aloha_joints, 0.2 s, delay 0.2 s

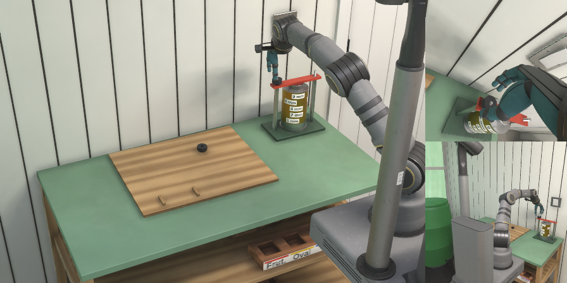R joints -34 39 -44 66 15 49 19, 641 41 217, 0 0 -100, 94 -35 0, 47, tips 11 9 104, 18 68 105, 3 68 106. Torso joints 574. Base. Camera -918 964 1096, 77 -36 -53, -42 -91 -1
[-0.588, 0.679, -0.769, 1.149, 0.261, 0.857, 0.331, 0.58, 0.011, 0.009, 0.104, 0.018, 0.068, 0.105, 0.003, 0.068, 0.106, 0.574, 0.000, 0.000, 0.000]

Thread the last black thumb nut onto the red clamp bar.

[-0.588, 0.759, -0.660, 0.932, 0.285, 0.935, 0.255, 0.57, 0.012, 0.010, 0.104, 0.017, 0.068, 0.105, 0.003, 0.068, 0.105, 0.574, 0.000, 0.000, 0.000]
